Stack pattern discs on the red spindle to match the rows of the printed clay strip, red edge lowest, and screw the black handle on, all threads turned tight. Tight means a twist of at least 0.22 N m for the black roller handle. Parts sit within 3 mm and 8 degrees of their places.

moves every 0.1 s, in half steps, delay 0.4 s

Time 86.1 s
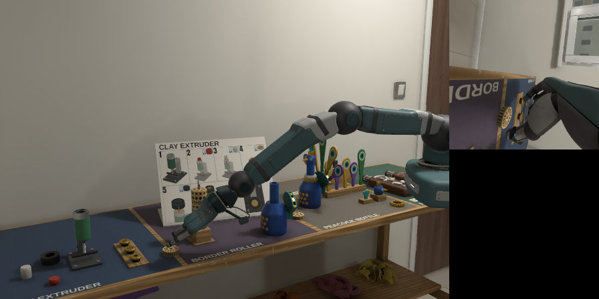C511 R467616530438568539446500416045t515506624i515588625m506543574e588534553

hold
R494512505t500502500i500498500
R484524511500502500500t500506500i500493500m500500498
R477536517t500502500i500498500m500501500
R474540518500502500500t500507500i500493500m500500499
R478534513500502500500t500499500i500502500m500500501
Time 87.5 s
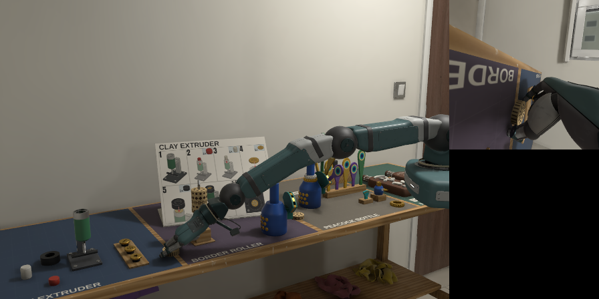C511 R461626534440568541444500417040t515509625i515585625m506543574e586553555

Rt500499500i500498500
Rt501504499i501492499m500500498
Rt501509498i501487497m500500497
Rt501512498i501487497m500500497
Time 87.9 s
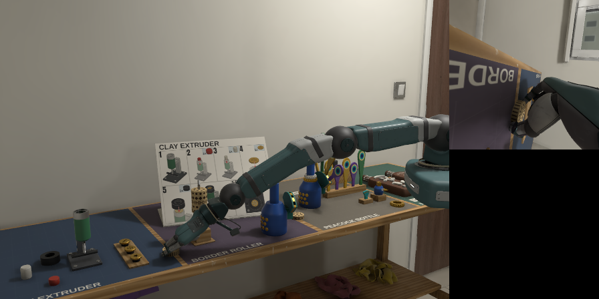C511 R461626534440568541444500417028t515517625i515576626m506543574e586553555

R500498500t500515498i501486498m500500497
R500484500t501515498m500500497
R502466501m500500497
R506440505i502486497m500500497
R511418506500500500500
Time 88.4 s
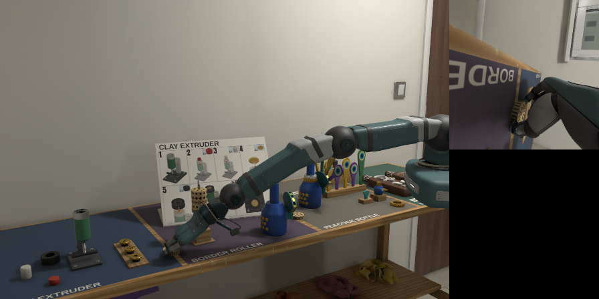C511 R461626534440568541444500417027t515516624i515573625m506544571e586553555

R514404505m500500497
R515400506
R516400509500502500500m500500497
R518398513
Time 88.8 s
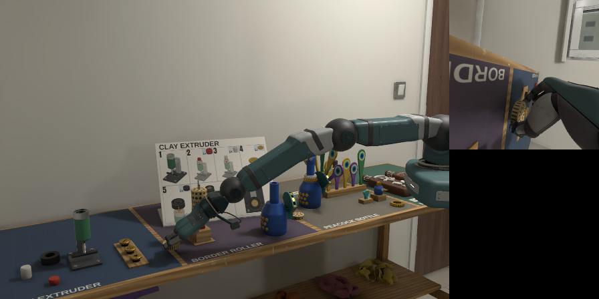C511 R461619534439568541444500417027t515517625i515574626m506544568e586544555

R521402521
R527406531500504500500m500501499
R535416544498506499500
R541432556500508497500
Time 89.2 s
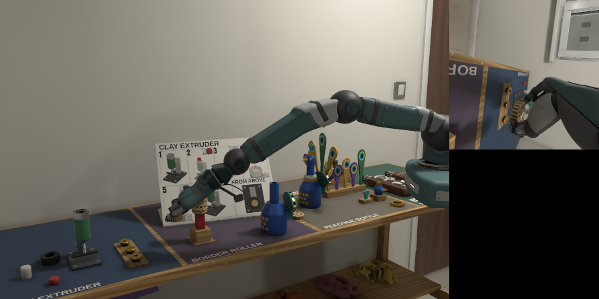C511 R464597536439568541444500417027t515517625i515573626m506544565e590524556

R542462564501508498500
R540492566500508500500
R531508549500506500500
R520512530500504500500
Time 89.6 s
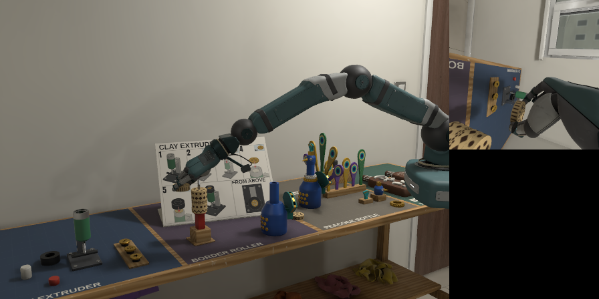C511 R470577542440568543442499419027t515517625i515573626m506544563e597506559

R508510516
hold
R500502503
hold
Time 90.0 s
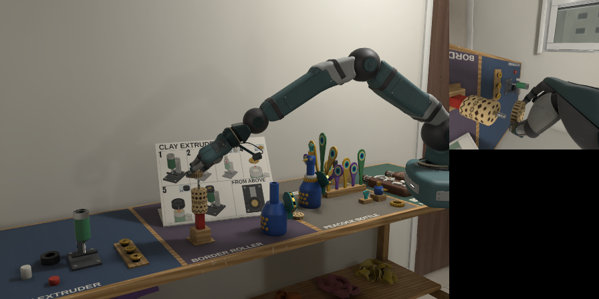C511 R479573554443568546437500422027t515517625i515573626m506545563e604496564

hold
hold
hold
hold
hold
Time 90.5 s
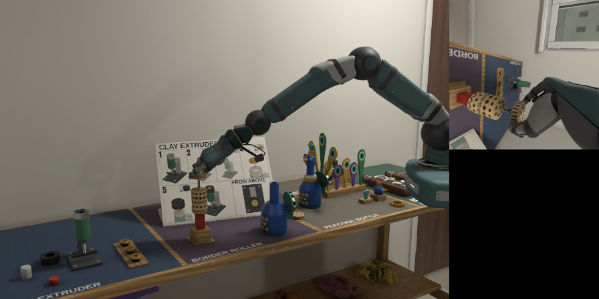C511 R480574556443568546437500423027t515517625i515573626m506545563e604495565

R503506502
R505510504
R503510502
R502508501
R500508500
R500508500
R500510500
R500514500
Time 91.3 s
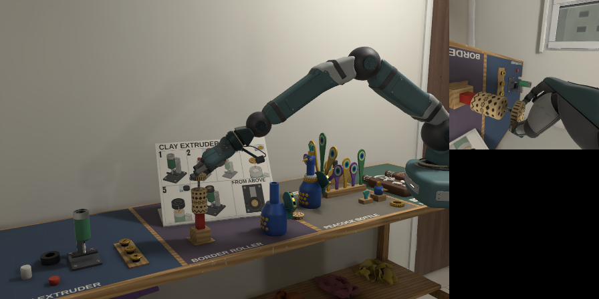C511 R481576556443568546437500423027t515517625i515573626m506545563e604496565

R500522500
R500526500
R502524501
R502516501
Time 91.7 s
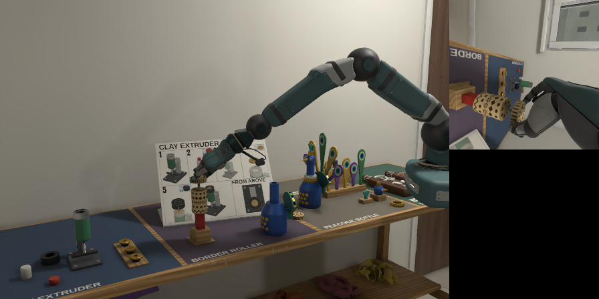C511 R481578556443568546437500423027t515517625i515573626m506545563e603496565

R500508500500500500500
R500502500
hold
hold
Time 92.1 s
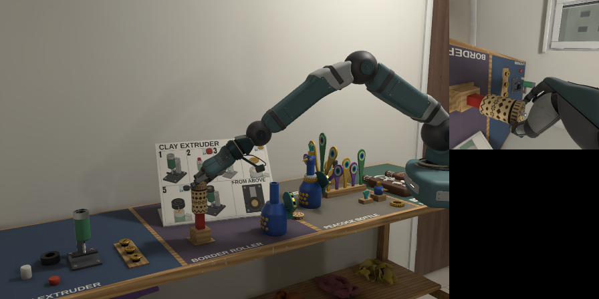C511 R481583556443568546437500423027t515517625i515573626m506545563e602499565

Rt500507499i500493499
Rt500499500i500499500
Rt500498500i500502500
Rt500496500i500504500
Rt500491500i500512500m500499503
Rt500490500i500513500m500500506
Rt500494500i500508500m500500506
Rm500500506
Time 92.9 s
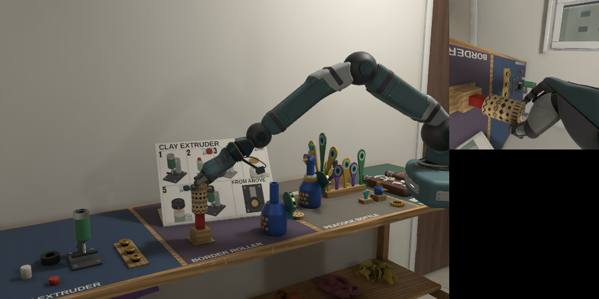C511 R481584556443568546437500423030t515515625i515575626m506545563e601499565

R498492503498502499500t500501500m500500505
R493476510497504498500m500499504
R495456526494510498500m500500503
R505438549490516497500
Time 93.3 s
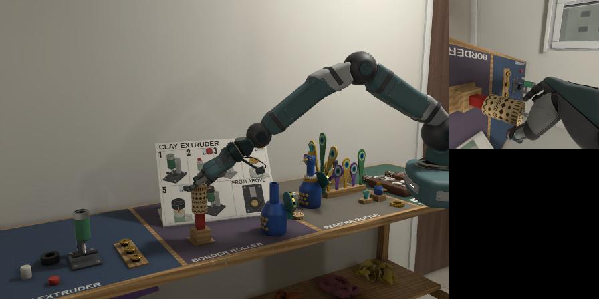C511 R481584556443568546437500423045t515506625i515587626m506544568e601499565

R521434569488520496500
R537440581488522496500
R548450586488522496500
R554458588488522496500
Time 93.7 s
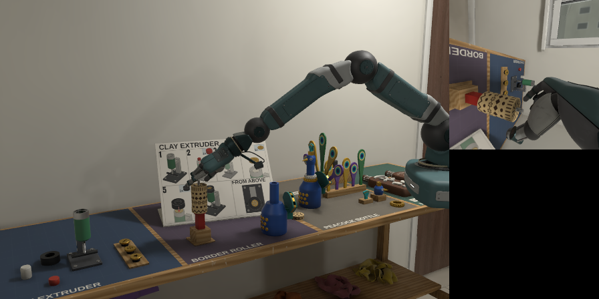C511 R480579559446570546434499425044t515506625i515587626m506543573e602497566

R557464591490522497500
R560468590490522497500
R562470590490524497500
R564470591491524496500
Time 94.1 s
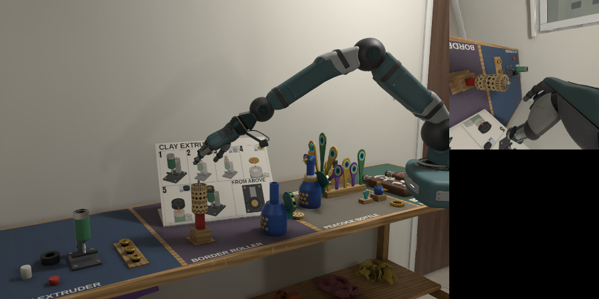C511 R487567575455576547423494436044t515506625i515587626m506544574e611488572

R565472590491524496500
R566476588491524498500
R568480589491524498500
R568482592491526496500
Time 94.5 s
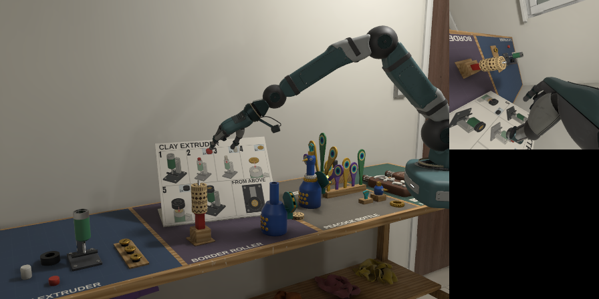C511 R501560593464580548414491451044t515506625i515587626m506544574e622479577

R568484592490526497500
R570486590491528498500
R570488590491528498500
R570492590491528498500
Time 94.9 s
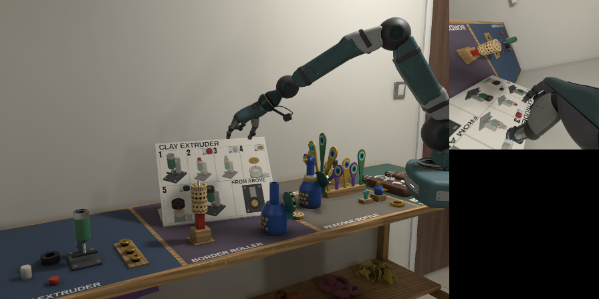C511 R515554612474584547406489468044t515506625i515587626m506544574e633473581

R570498593491528498500
R572502594490530500500
R571508592492530501500
R572512590492530501500
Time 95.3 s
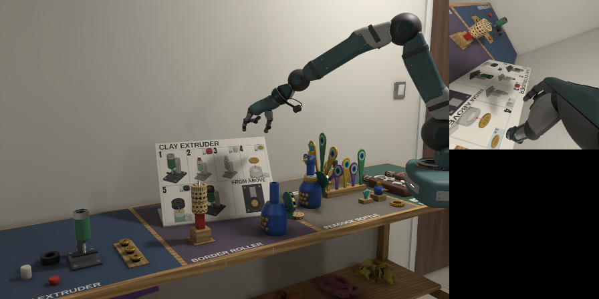C511 R530552630484588545401488488044t515506625i515587626m506544574e641470584

R571516592492530501500
R571520592492530501500
R571526589492530501500
R572530587492530501500
